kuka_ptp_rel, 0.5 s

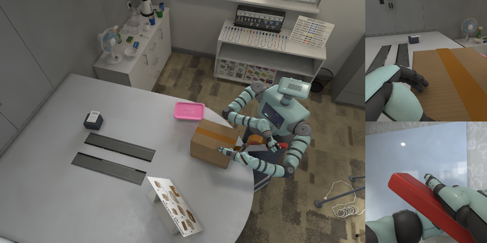R joints 79 10 -53 112 46 -60 116, 285 261 1392, -21 84 -50, 79 45 41, 0, tips 54 82 65, 18 34 67, 4 35 62. L joints 71 43 -46 80 130 -73 37, 508 26 1297, -41 -53 -74, -76 65 -3, 65, tips 13 0 104, 18 -78 105, 3 -78 105. Torso joints 436. Base. Camera 1153 555 2758, -29 -49 -82, -85 53 -2

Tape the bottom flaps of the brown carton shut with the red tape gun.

R: PTP_REL {A1 9.43, A2 6.09, A3 7.13, A4 -3.11, A5 11.41, A6 2.49, A7 1.75}
L: PTP_REL {A1 -0.02, A2 0.05, A3 0.02, A4 0.05, A5 0.02, A6 -0.01, A7 0.00}
L: GRIP(64.8)
